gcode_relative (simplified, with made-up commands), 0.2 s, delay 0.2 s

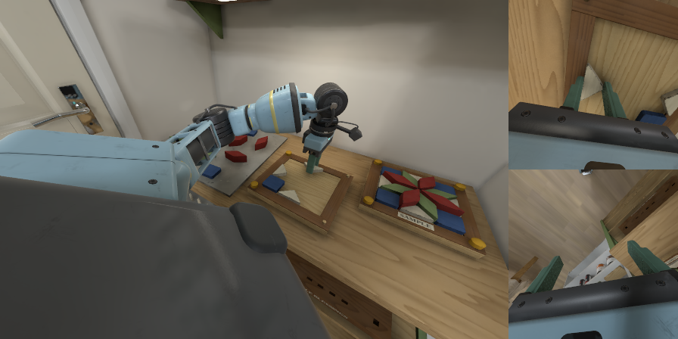R 411 -132 1062, 0 0 -100, 0 100 0, 110. L 522 423 858, 1 0 -100, -86 -51 0, 32. Base. Head 68 39. Camera 181 80 1203, 29 72 -63, 93 -37 0

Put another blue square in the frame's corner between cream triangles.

T2 G91 G1 X-0.7 Y0.4 Z0.9 A0.0 B0.0 C0.0 S47.4
